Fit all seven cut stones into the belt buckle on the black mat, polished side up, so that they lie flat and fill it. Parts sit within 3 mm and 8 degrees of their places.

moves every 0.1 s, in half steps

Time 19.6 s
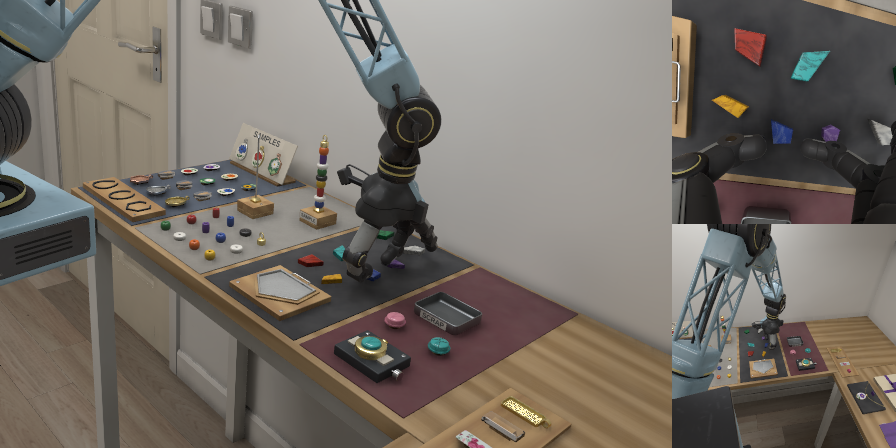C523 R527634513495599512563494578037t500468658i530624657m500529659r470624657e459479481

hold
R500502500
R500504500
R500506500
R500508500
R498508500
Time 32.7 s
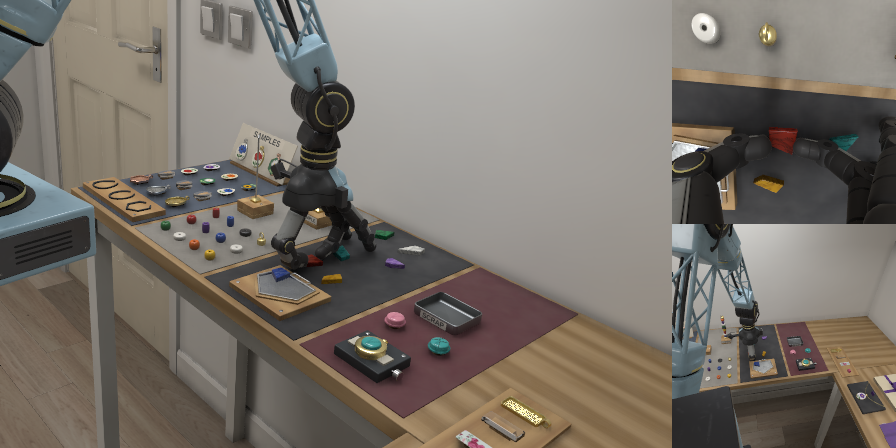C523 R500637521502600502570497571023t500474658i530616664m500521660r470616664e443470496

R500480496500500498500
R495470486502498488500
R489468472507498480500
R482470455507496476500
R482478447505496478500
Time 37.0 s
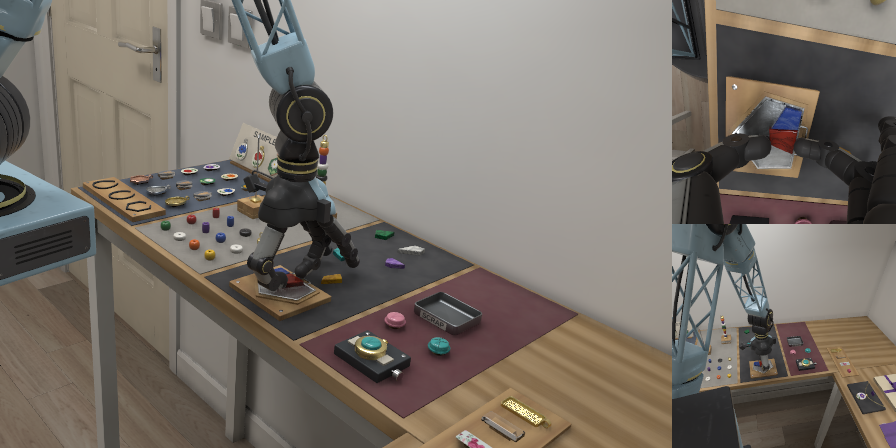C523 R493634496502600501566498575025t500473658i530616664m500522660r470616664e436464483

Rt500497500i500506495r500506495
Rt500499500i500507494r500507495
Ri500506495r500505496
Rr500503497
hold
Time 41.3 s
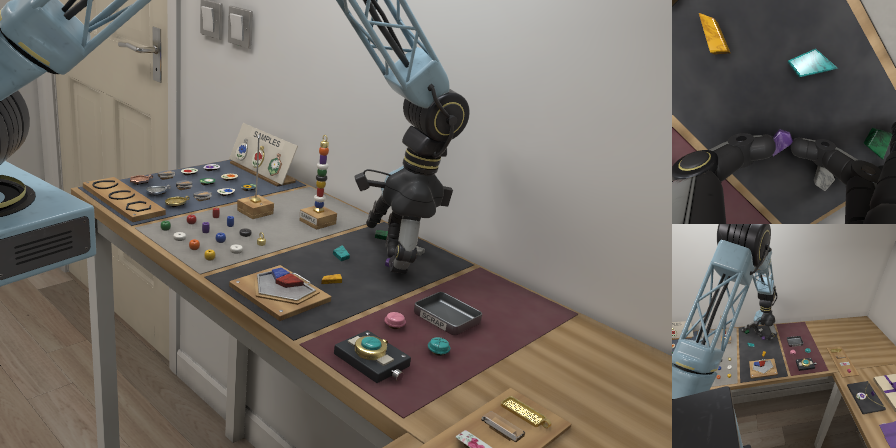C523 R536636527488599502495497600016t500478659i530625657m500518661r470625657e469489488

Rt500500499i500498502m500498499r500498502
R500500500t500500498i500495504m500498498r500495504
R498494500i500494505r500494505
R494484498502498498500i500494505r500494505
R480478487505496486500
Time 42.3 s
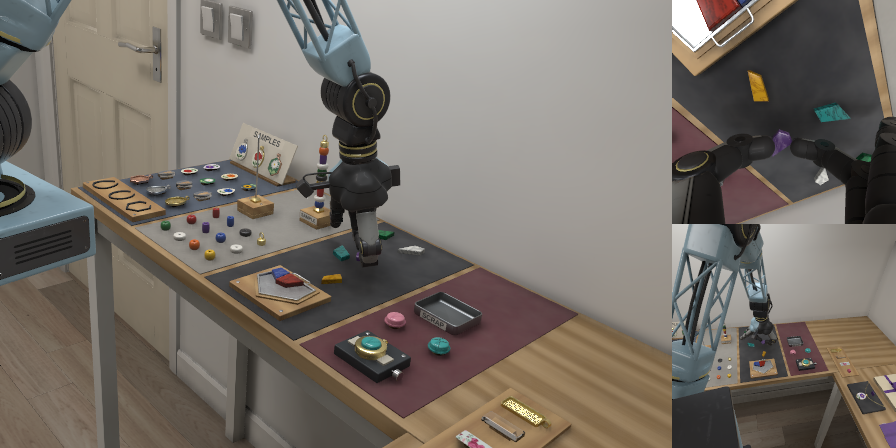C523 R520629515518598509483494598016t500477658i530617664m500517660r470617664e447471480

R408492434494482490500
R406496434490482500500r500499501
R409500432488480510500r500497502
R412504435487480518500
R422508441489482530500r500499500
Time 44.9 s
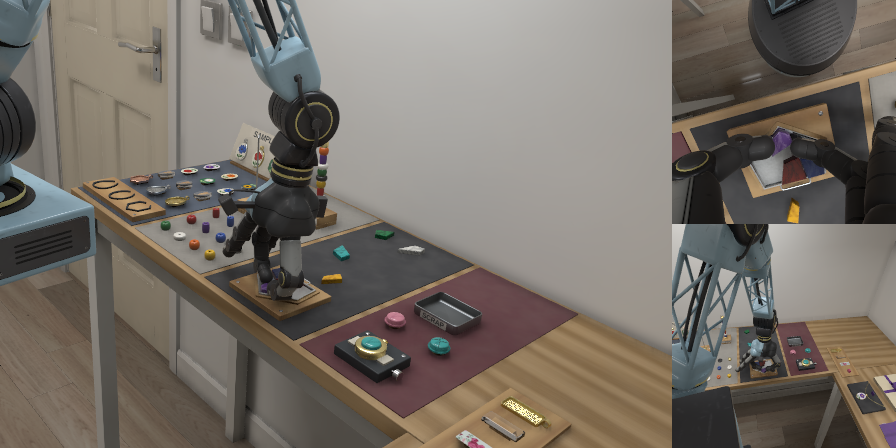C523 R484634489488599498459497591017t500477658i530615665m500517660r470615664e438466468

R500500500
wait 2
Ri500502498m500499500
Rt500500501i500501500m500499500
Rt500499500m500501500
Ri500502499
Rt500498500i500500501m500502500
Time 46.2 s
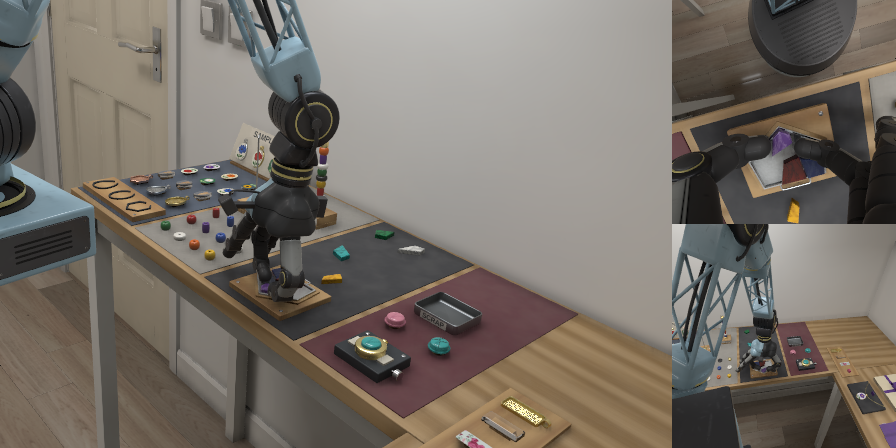C523 R484634489488599498459497591026t500473658i530613666m500522660r470615664e438466468

Rt500498500i500501499
Rt500499500
hold
Rt500501500
Ri500504497
hold
Rt500501500i500507494m500501500r500505497
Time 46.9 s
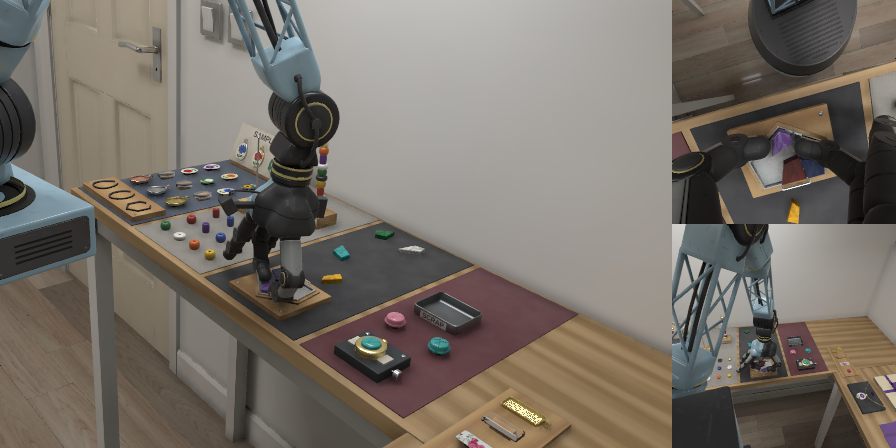C523 R484634489488599498459497591026t500473657i530612668m500522660r470615664e438466468

R500496500t500498500i500510492m500505500r500507495
R500490500t500496501m500506500r500507494
R500484500i500507494r500505496
R500484502i500505496m500503500r500504497
R506484510500496494500t500499500i500505496
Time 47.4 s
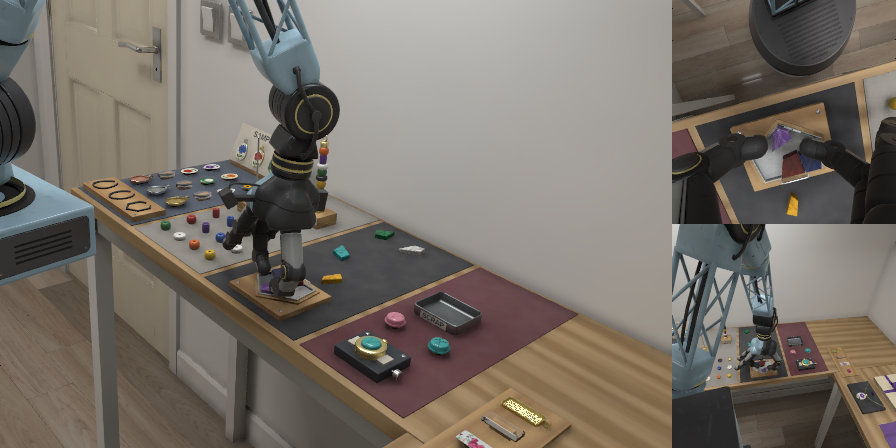C523 R485631489489599498458497591035t500469658i530618663m500528660r470625657e436465468

R517484527503492484500
R528484545505486474500i500505496
R538490561507480468500i500504496
R545494574507476470500
R553496582507472478500
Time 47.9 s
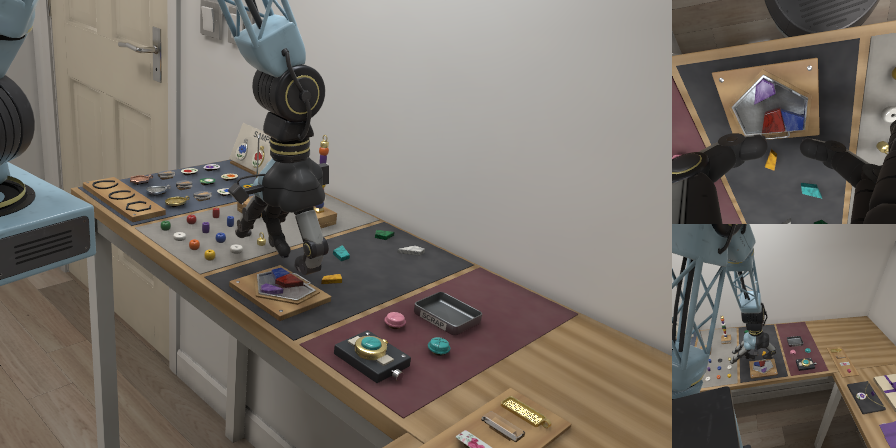C523 R494628504511599502444504583036t500469658i530624657m500528660r470625657e431462474

R559498588504470488500i500501499
R563498588504470494500
R559500584500474502500
R555502578496476512500
R547510568493478520500
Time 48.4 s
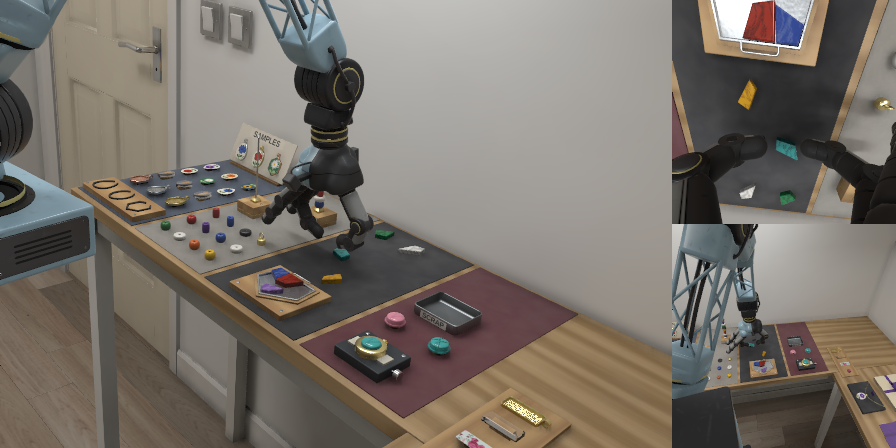C523 R509628525507600504426503567036t500469658i530625657m500528660r470625657e444469478

R540520554493482522500
R525524533495490516500
R511522516
R500514502
R498504498
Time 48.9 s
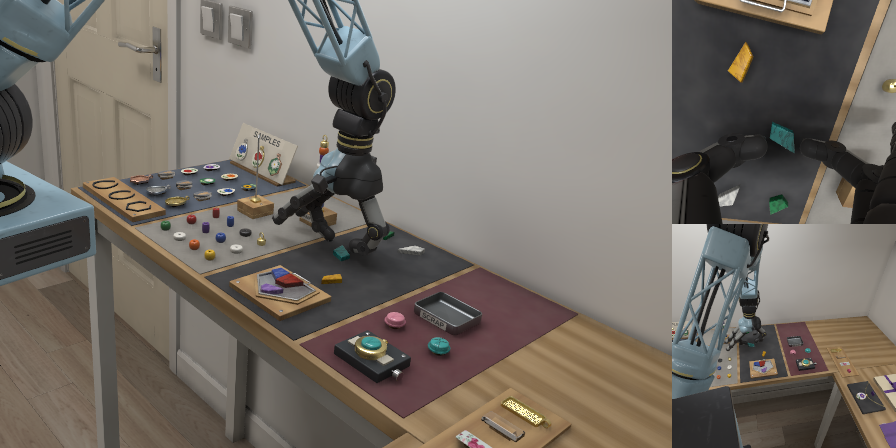C523 R513633531498600501422497562036t500469658i530625657m500528660r470625657e457477480

hold
R500500500
hold
R500504500
R502508502
R502512502
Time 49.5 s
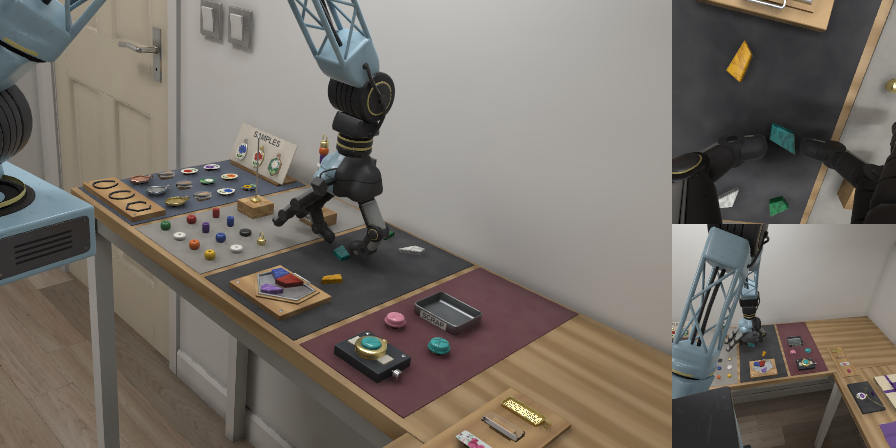C523 R513634531498600502422497562036t500469658i530625657m500528660r470625657e457478480

R502512500500500498500
R500512500
R498510500
hold
R500502500
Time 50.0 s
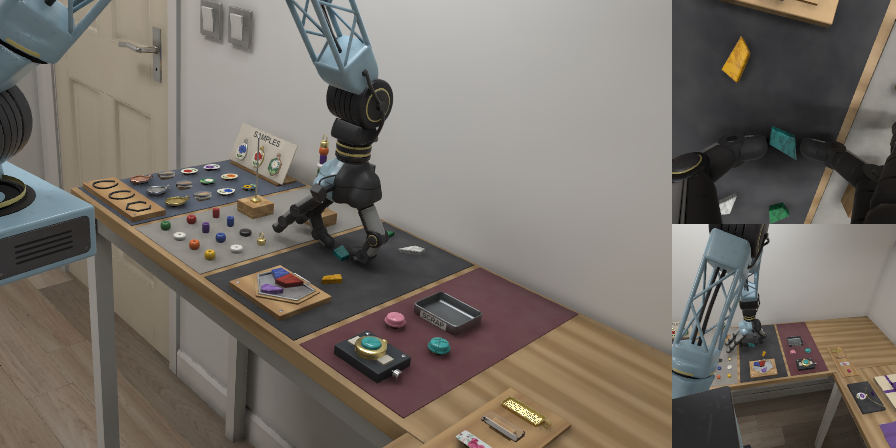C523 R513636531499600502422498562036t500469658i530625657m500528660r470625657e459479481

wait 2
Rt500504500m500496500
R500500500t500505500m500495500
Rt500505500m500495500
Rm500495500
Rt500503500m500495500
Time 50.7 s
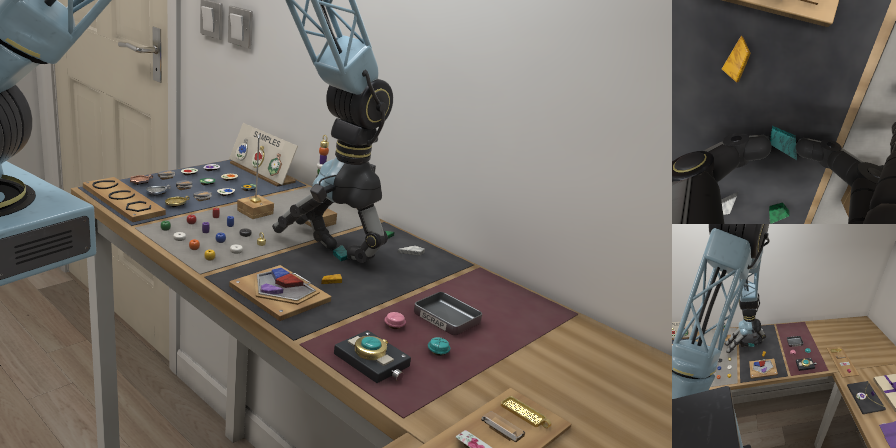C523 R513637531499600502422498562026t500474658i530625657m500523660r470625657e459479481

Rm500495500
Rt500499499m500499499
R500502500i500496503m500498498r500498502
Rt500501499i500494505m500497498r500497503
Rr500496503
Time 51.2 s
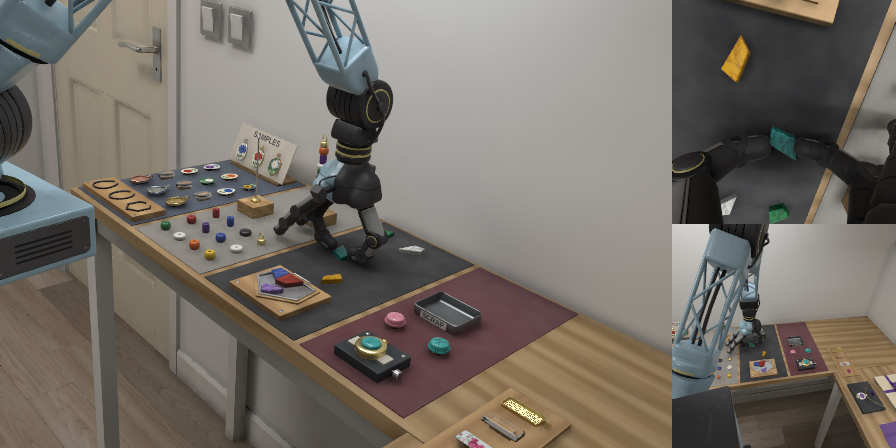C523 R513637531499600502422498562025t500473658i530621660m500521660r470623659e459479481

Ri500496504m500498500r500497503
Ri500496503r500498502
Rr500496503
Ri500497502r500498501
hold
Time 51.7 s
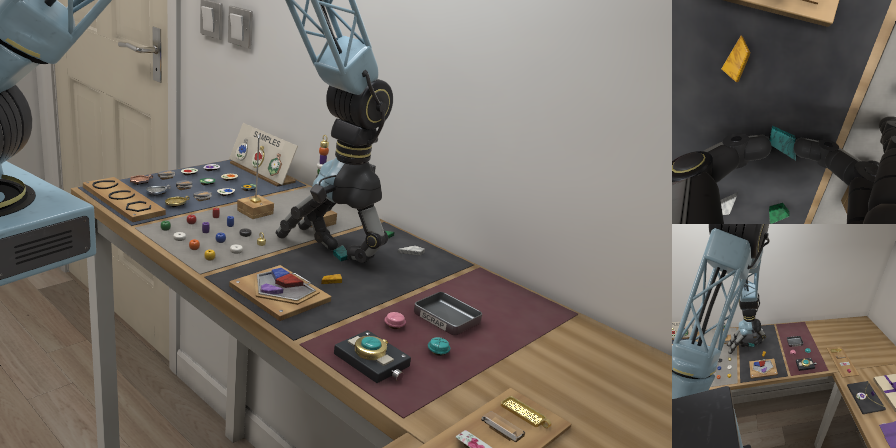C523 R513637531499600502422498562025t500473658i530616664m500521660r470614666e459479481

R500496500
R498488500
R494482498500508498500
R488482492500520496500
R478484487502532494500
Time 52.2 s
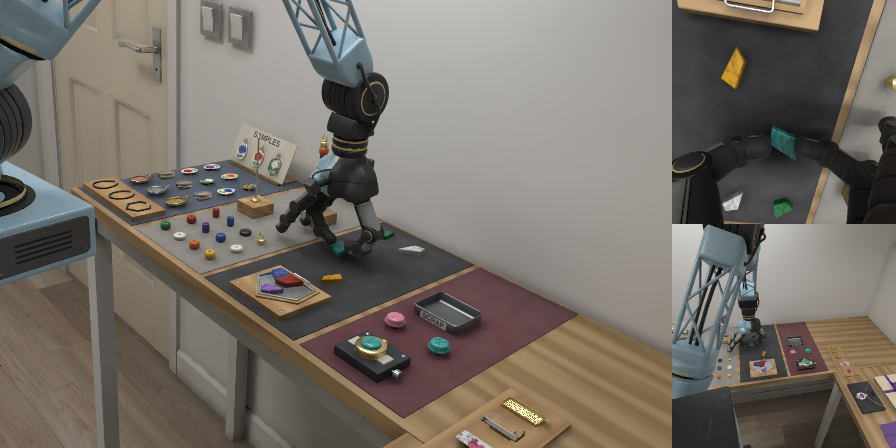C523 R512634530501600502428499569024t500474658i530615664m500521660r470613667e456476482

R473484483504542490500
R467486479506552488500
R463488477509560486500
R459490472510568488500
R457490470512572490500
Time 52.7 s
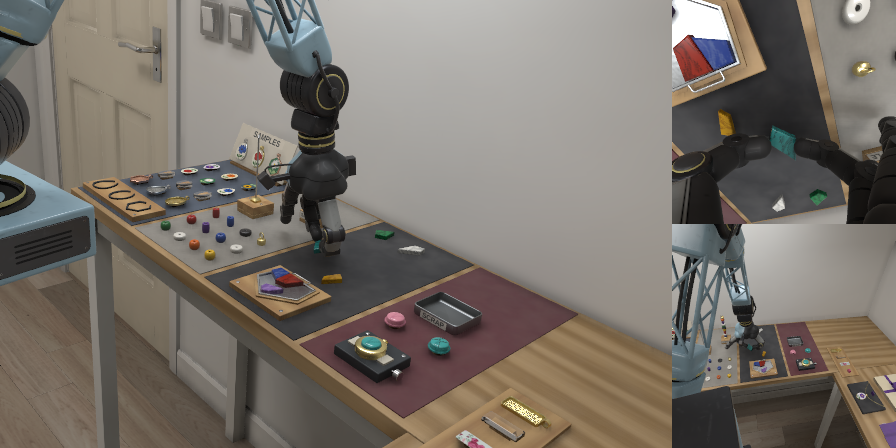C523 R503630525514599506472498596024t500474658i530615664m500521660r470613667e441467486

R459490468514578493500
R459492466516584497500
R461492466516588501500
R461492466514590503500
R465494467514590505500
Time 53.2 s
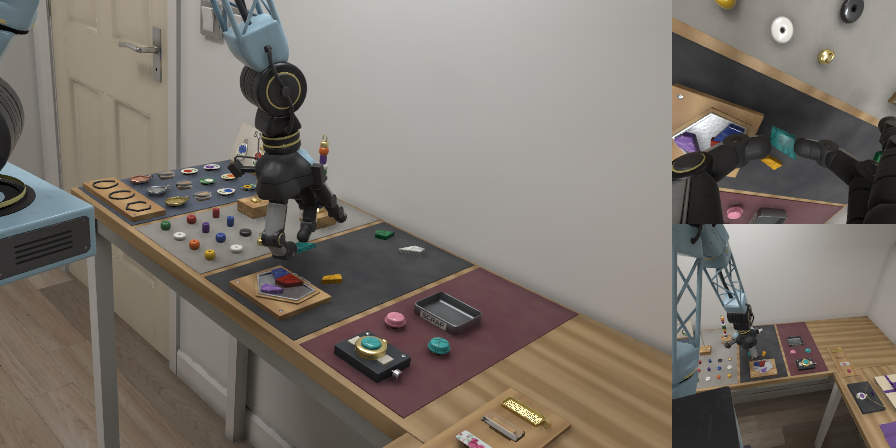C523 R493628516520598506547485587024t500474658i530615664m500521660r470613667e427461491

R467494467516592505500
R471498463516592505500
R473498467516592505500
R477502467514590507500
R481504467514588509500
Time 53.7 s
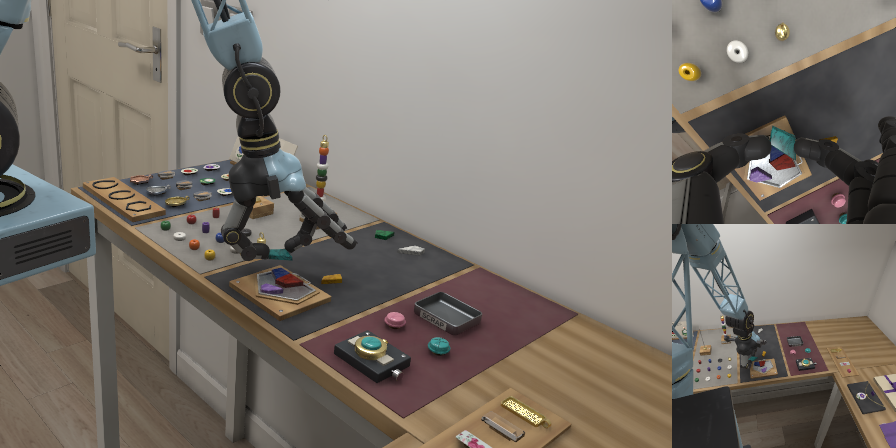C523 R486628507520598504596480521024t500474658i530615664m500521660r470613667e419459494

R485504469512586510500
R489504474508582512500
R493506476505576514500
R497506478503570514500
R497506478501562514500
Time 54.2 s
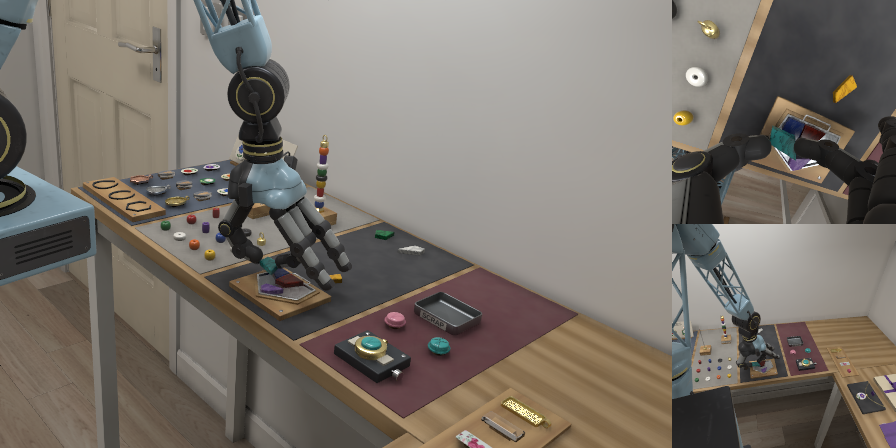C523 R483630500510600500588492453024t500474658i530615664m500521660r470613667e420460499

R499504482500554512500
R501504484498546510500
R500502488498536508500
R500500492500524504500
hold
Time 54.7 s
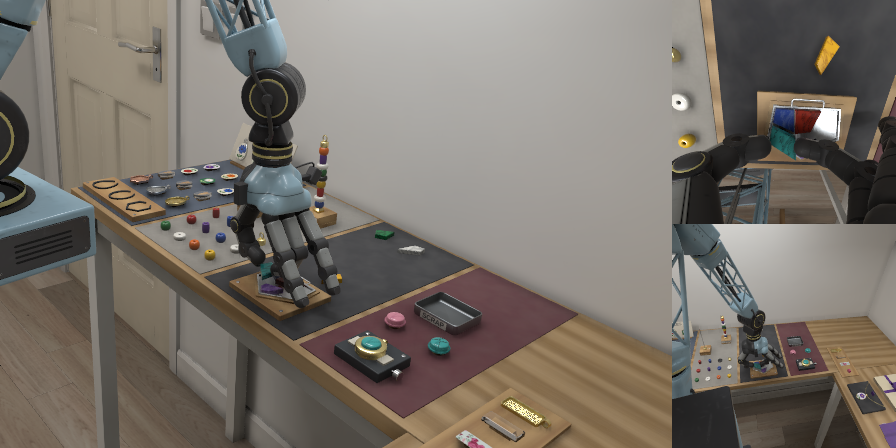C523 R483630497502600498568497427024t500474658i530615664m500521660r470613667e423462505

hold
hold
R498502502
R496502500502500500500
R496506500
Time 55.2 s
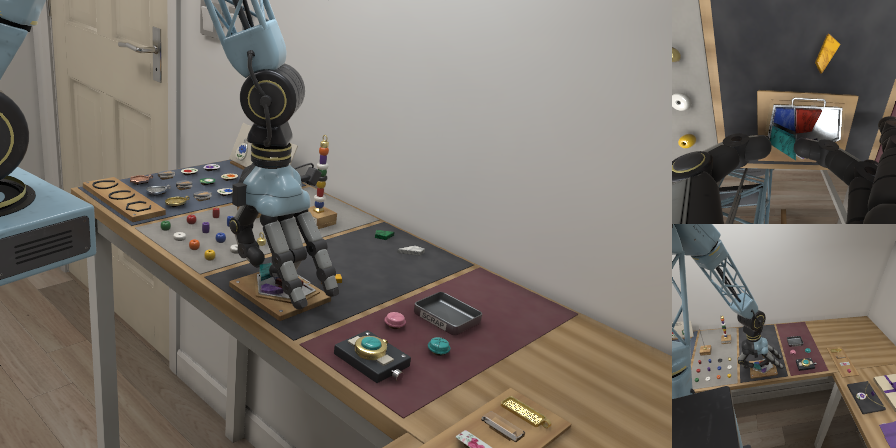C523 R483631497502600499568498427024t500474658i530615664m500521660r470613667e423462504

R498508500
R500510502m500497499r500506495
R500508502
R502504500
R502502498
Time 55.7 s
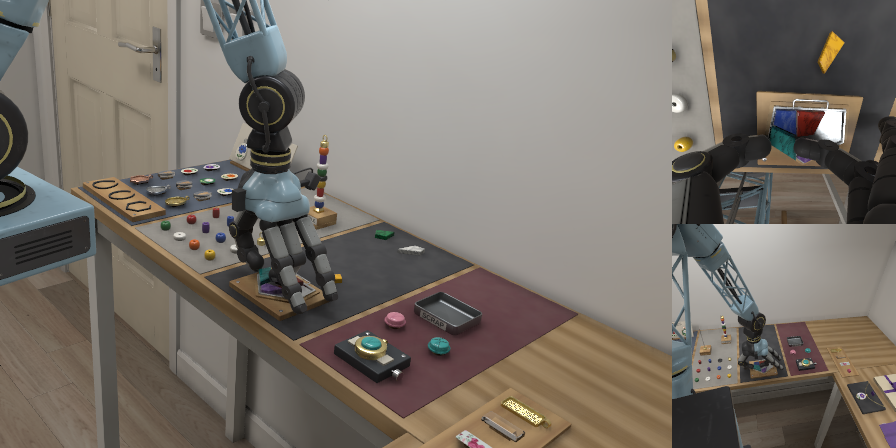C523 R483633497502600499568498427024t500474658i530615664m500521660r470614666e425463505

R502502498500502498500
hold
hold
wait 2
Rt500501500m500498499r500503498
Rt500500499m500499500r500501500
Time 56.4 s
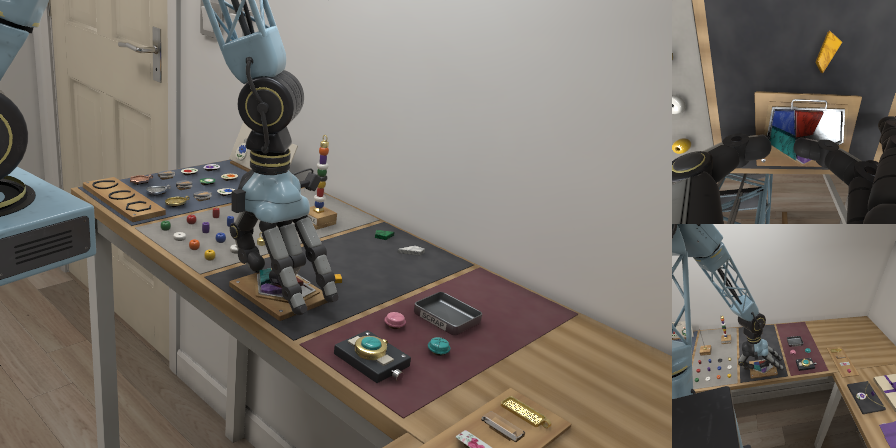C523 R483633497503600499568497426024t500473658i530615664m500521660r470614666e425463505

Rt500499500m500501500
hold
Rt500498500m500502500
Rt500496500i500504497m500506500r500504497
Rt500497500i500507495r500507494
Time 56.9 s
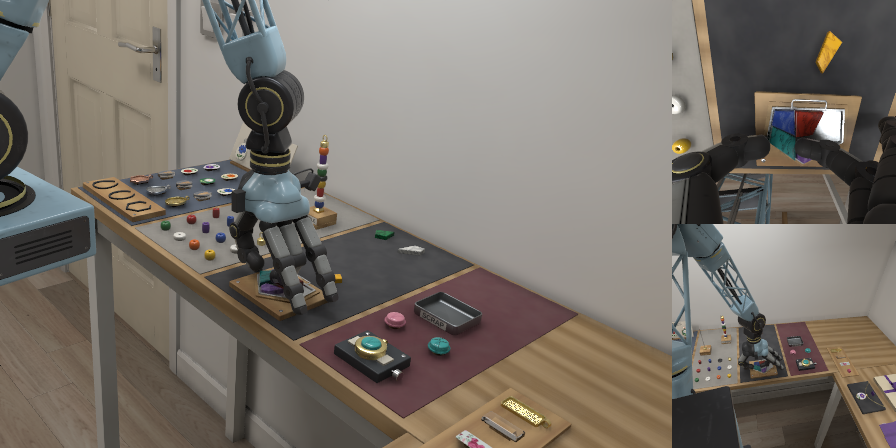C523 R483633497503600499568497426028t500472658i530616664m500523661r470615665e425463505

Rt500499500i500507494r500508494
Ri500505496r500506495
Ri500502498r500504496
Ri500505496r500502498
Ri500503497
